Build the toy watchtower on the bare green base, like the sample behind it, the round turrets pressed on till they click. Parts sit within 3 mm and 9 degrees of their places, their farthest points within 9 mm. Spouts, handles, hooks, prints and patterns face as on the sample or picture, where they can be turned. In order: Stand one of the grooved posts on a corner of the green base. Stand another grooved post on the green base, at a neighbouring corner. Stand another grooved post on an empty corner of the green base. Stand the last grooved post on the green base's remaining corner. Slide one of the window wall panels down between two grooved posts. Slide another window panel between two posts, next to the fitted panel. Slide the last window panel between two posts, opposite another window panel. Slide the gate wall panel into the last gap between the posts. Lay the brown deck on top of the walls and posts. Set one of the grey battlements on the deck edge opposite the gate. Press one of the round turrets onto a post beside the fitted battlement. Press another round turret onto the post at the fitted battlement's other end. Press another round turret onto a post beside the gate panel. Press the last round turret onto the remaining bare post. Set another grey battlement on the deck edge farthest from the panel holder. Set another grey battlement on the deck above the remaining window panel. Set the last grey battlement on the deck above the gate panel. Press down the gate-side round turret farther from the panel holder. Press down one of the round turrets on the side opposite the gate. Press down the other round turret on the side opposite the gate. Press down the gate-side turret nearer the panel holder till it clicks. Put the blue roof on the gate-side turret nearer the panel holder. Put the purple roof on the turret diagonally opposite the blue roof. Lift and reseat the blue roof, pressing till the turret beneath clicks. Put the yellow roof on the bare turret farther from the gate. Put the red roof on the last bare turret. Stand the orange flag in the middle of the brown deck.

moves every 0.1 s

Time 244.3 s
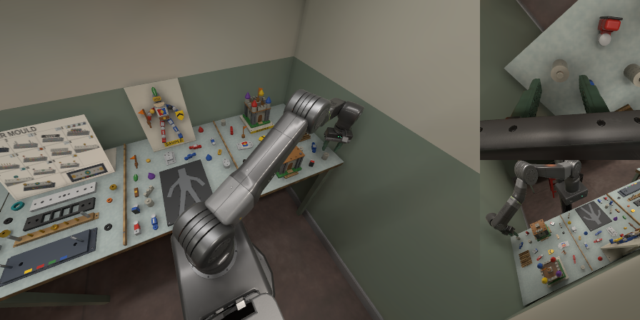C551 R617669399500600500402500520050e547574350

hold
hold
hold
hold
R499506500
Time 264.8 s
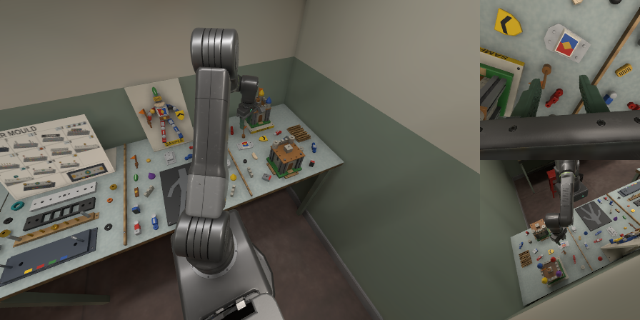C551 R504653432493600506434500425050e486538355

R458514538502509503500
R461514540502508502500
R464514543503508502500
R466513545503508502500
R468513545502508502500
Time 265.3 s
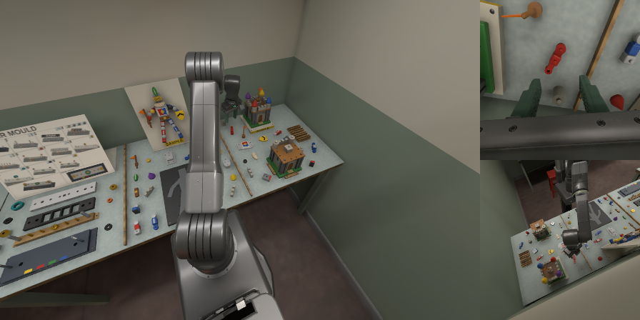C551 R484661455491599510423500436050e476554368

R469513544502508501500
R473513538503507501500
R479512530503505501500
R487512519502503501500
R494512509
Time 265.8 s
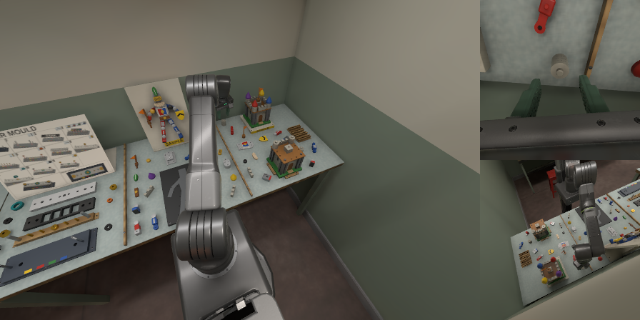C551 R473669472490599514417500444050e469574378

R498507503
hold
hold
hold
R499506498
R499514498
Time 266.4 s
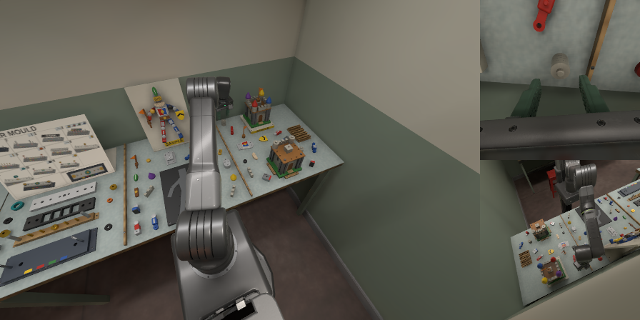C551 R472671473490598515417500444050e469576379

R499520498
R500521499
R500517499
R500512498500501500500
R499505499
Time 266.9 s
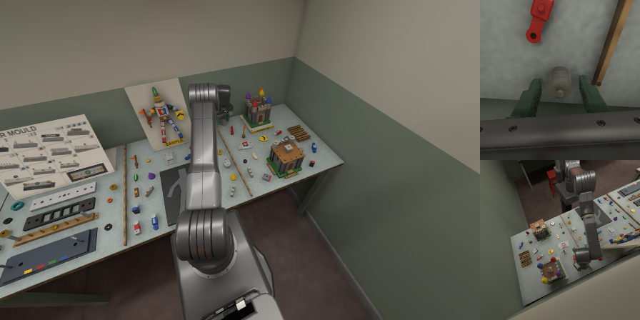C551 R472681472490598514417500445050e469582381

hold
hold
R500499498500500500468
hold
hold
hold
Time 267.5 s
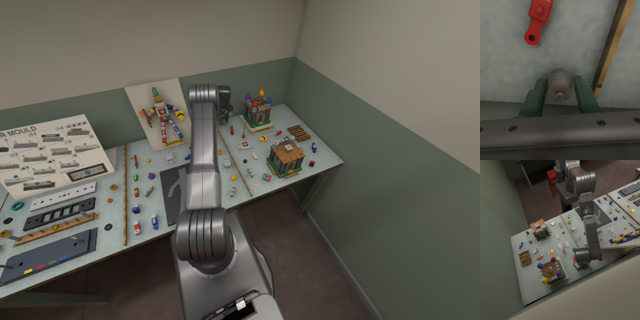C551 R472682472490598514416500445029e469582381

hold
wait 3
R499491499
R500481499
R501470498
R503463494
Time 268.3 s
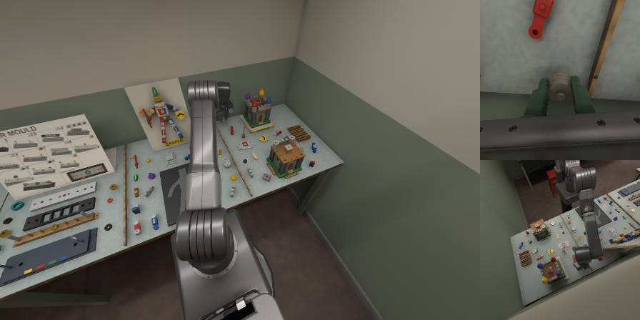C551 R472675472490598515416500445028e469578379

R512462483500499500500
R521465472
R529472463500499500500
R534480457
R536483454499499500500
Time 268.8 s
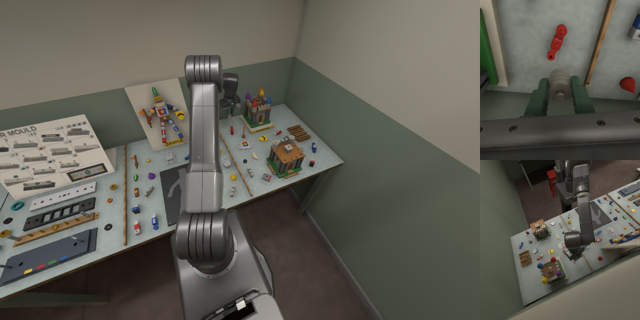C551 R485658457490598515417500444028e476554368

R535483454
R535483454500499499500
R535483454500498499500
R536483454
R536483455499499500500
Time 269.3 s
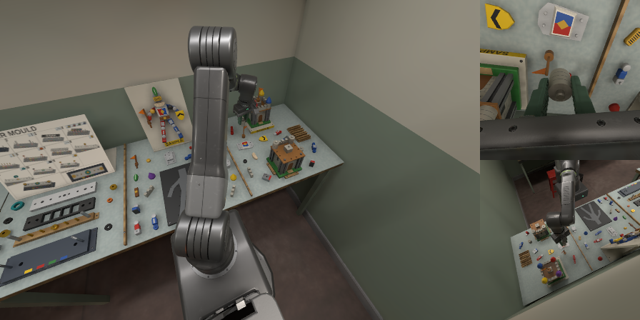C551 R505650432490598515419500442028e486536353

R535483455
R535483454499499500500
R535483454
R535483454500499500500
R536483455500498499500
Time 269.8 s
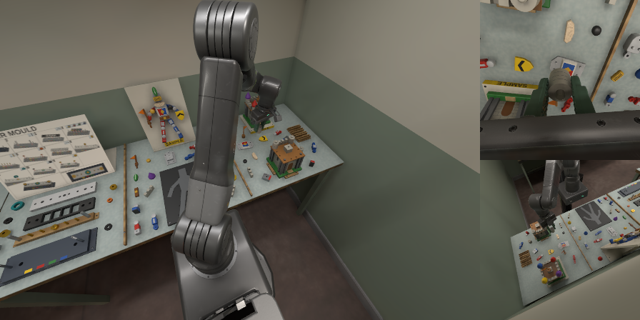C551 R525641407489598514420500440028e495524336

R536483455
R535484455499499500500
R535486454
R535494455500499500500
R533505458500499499500
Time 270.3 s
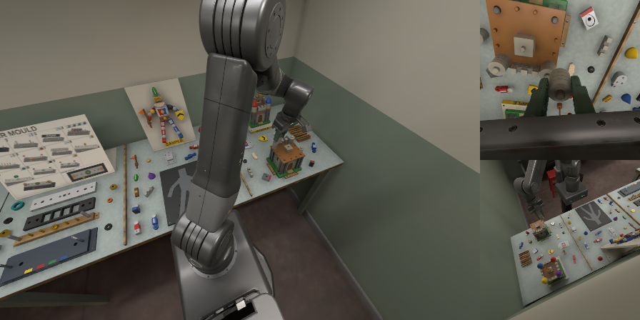C551 R544634383489598514421500438028e502517322

R524520469
R514529481
R506528492
R501521497500499500500
R499510499
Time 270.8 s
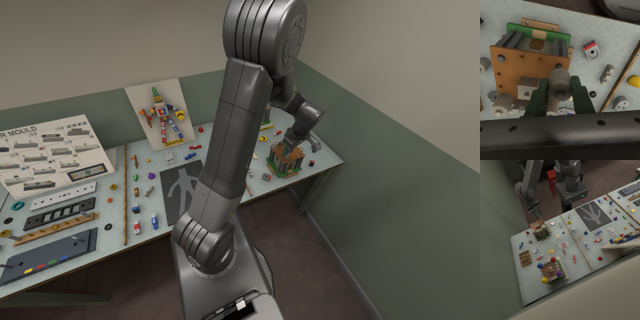C551 R552646373489598514422500437028e509521324

hold
hold
R499506500
R499512500
R499512500
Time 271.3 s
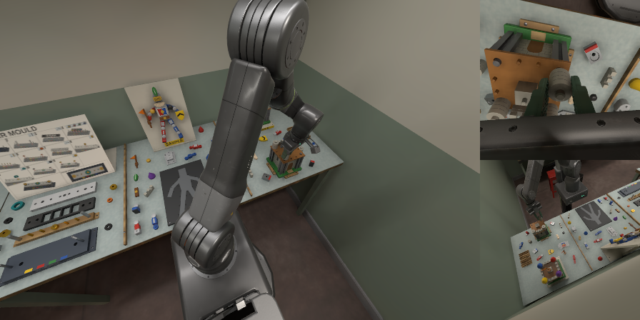C551 R552650374489598514422500437028e511522326

R499509500
R500507499
R500506498
R500506499
R499506499
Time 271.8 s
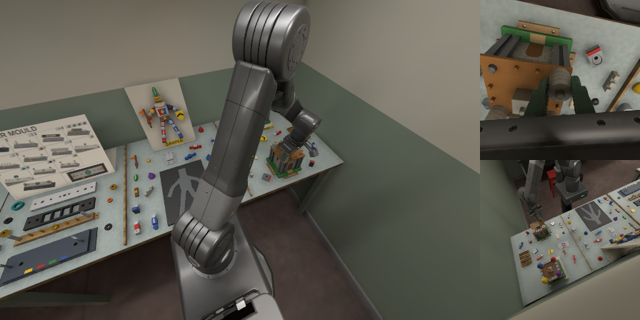C551 R552654374489598514422500437028e512524328

R499510499
R499513500
hold
hold
R499507500
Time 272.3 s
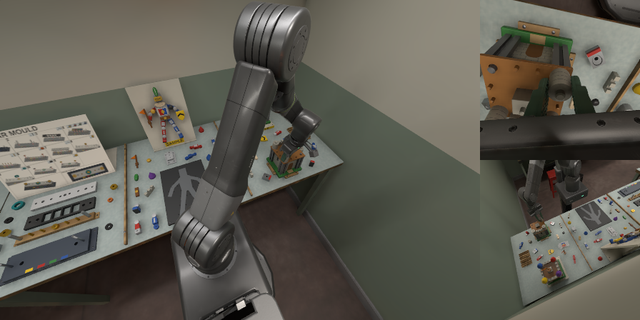C551 R553654374489598514422500437028e513525329

R498502500499500500516
R498501500
hold
hold
R499498500
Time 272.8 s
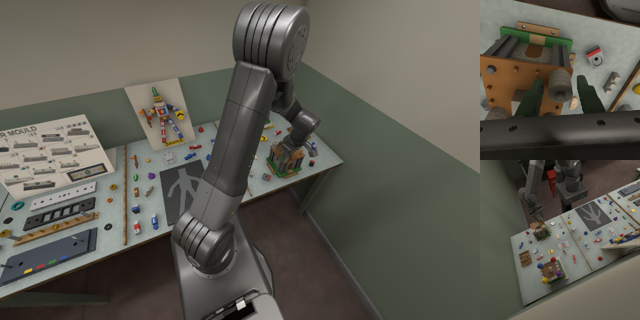C551 R552654374489599513422500437044e512524328

R499491499
R500482499
R500472500
R503466503500498500500
R514472516499488498500
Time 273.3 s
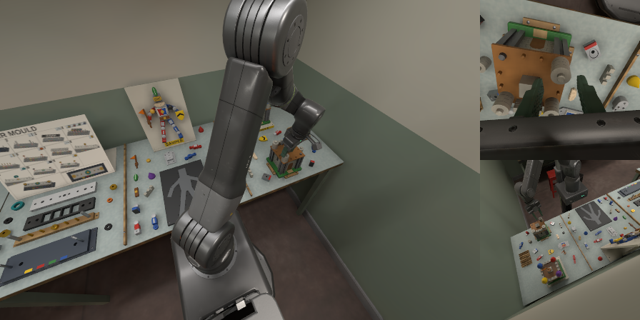C551 R553643375489599513423500436044e509520323

R526484528497478497506
R532496536496473497500
R534501538497471496500
R534502539498471495500
R534504538499471494500
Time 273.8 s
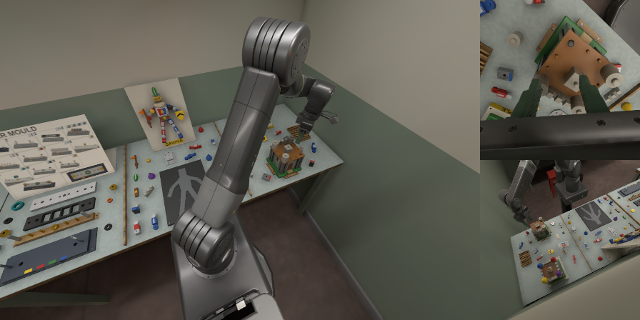C551 R570640393492600502463499407050e517532337

R534513538500472494500
R532523536500474495500
R525537527500480496500
R516547517500487497500
R508547508501493498500
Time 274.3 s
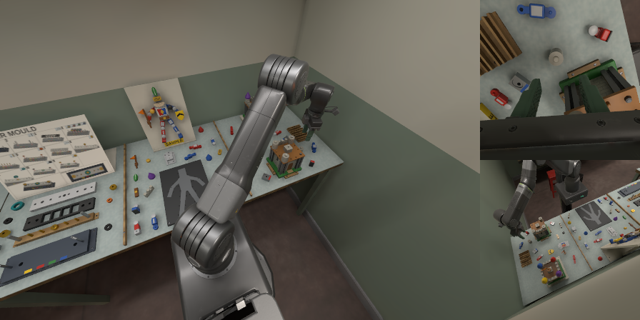C551 R585655410499600499504499400050e527553353

R502541502
R499530498
R499521498
R500510499
hold
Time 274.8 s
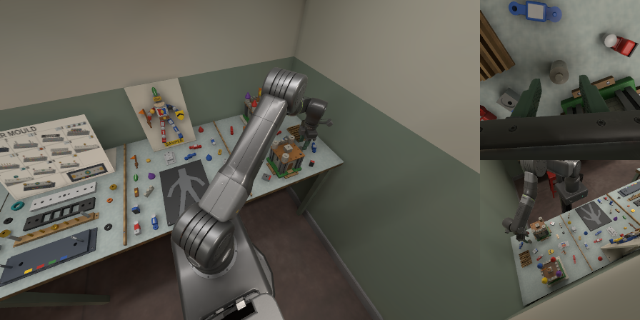C551 R585671411500600500506500400050e529561357

hold
hold
R499506499
R499514499
R499520500
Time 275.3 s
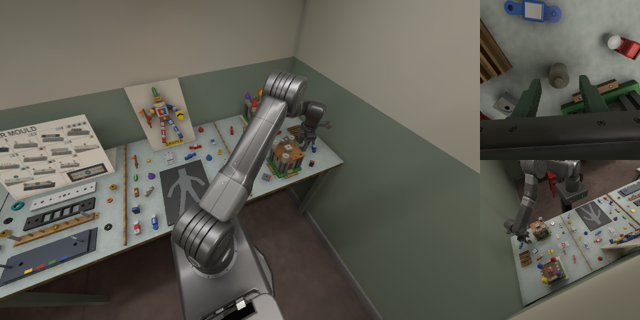C551 R585675411500600500506500400050e530563358

R499521500
R499518499
R499511499
R499505499
hold
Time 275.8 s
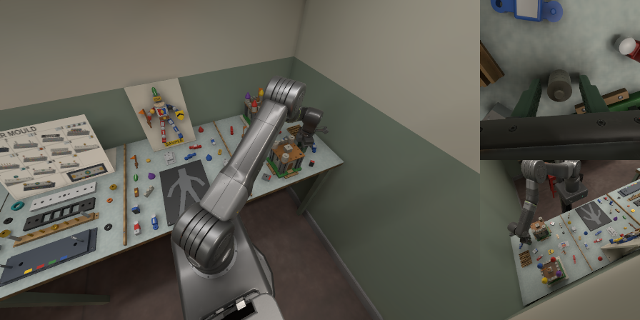C551 R585682411500600500506500400050e531568360

R500499499
R500499499500500500468
hold
hold
hold
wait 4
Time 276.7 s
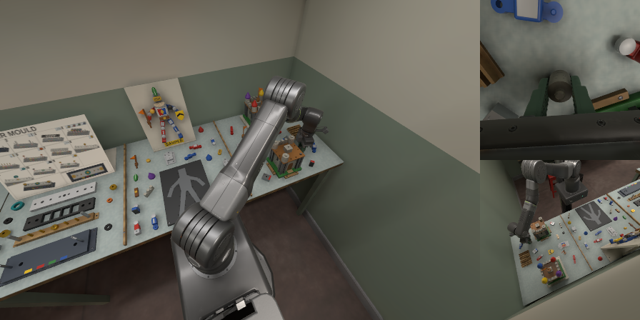C551 R585682411500600500506500400028e531568360

R499490499
R499481499
R499470499
R500463498
R499458497
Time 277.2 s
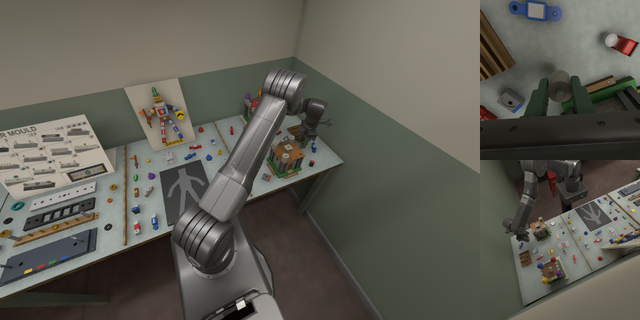C551 R585668411500600500506500400028e529561357

R498457495500502500500
R495456488500505500500
R491459478500509500500
R485469466500515500500
R481481457500519501500
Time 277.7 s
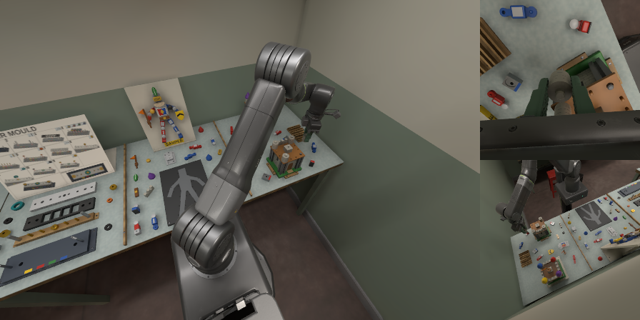C551 R580649399500600501488501401028e523543346

R481491456500519501500
R483498460499517500500
R486501469499513500500
R490500479500509500500
R495500489500505500500
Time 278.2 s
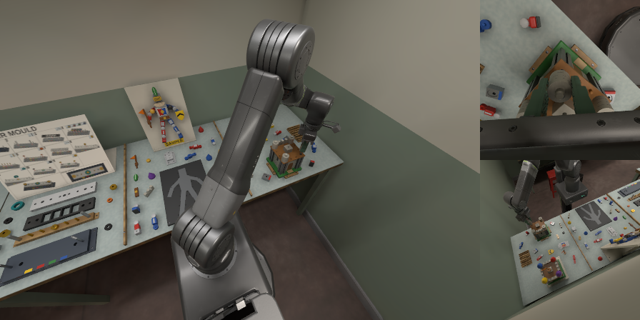C551 R573648383500600501463501407028e518531335

hold
hold
hold
R499505500
R499511500
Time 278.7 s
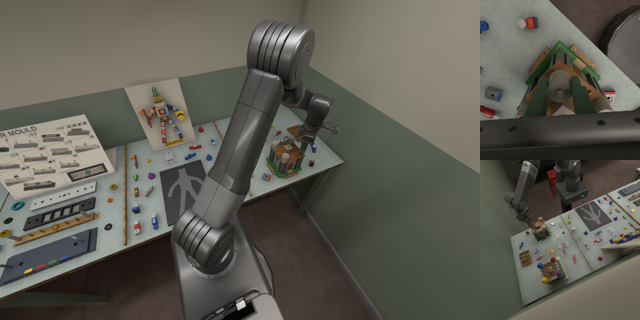C551 R573650383500600500463500407028e519532336

R499512500
R499509500
R499507499
R500505498
R500506498
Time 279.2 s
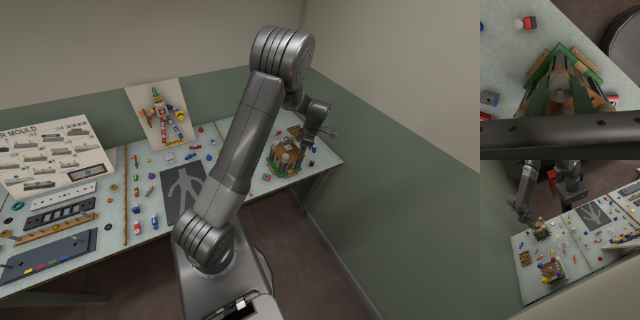C551 R573654383500600500463500407028e520534337

R500508499
R499511499
R499514499
hold
R499514499
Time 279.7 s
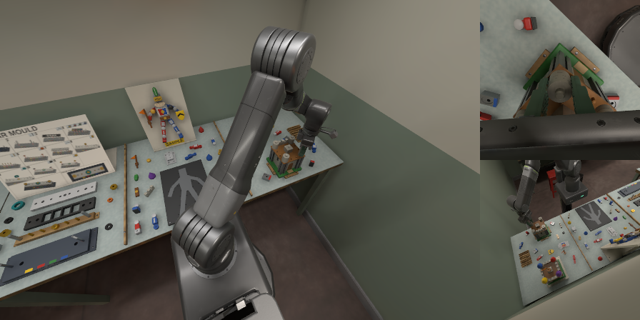C551 R574655383500600501463500407028e521535339

hold
hold
R498508499
R498502499500500500516
R499501499
